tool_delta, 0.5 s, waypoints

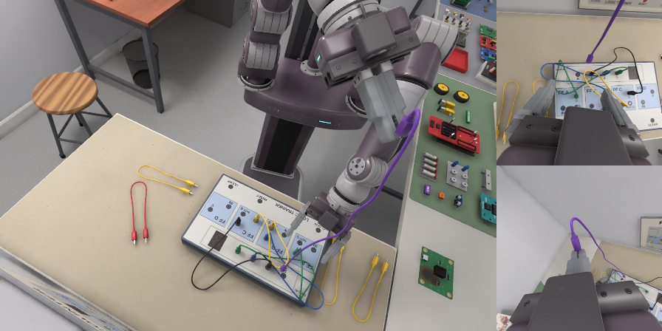R 193 221 209, 40 44 -81, -89 38 -23, 2. L 225 638 212, -36 82 -45, -79 -1 62, 90. Base. Camera 806, 10 83 55, 99 -12 0

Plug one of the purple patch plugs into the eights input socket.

R501502500500500500498 B500500500
